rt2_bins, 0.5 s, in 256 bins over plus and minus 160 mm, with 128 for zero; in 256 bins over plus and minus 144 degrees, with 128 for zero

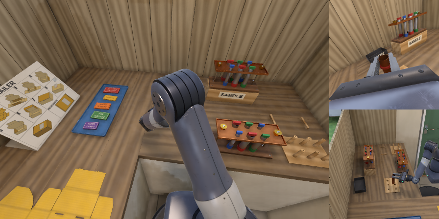R 582 204 180, 90 -42 -8, -42 -91 1, 28. Base. Camera 19 168 702, 66 11 -74, 17 -99 0

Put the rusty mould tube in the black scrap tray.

0 221 111 128 128 128 140 209 128 128 128
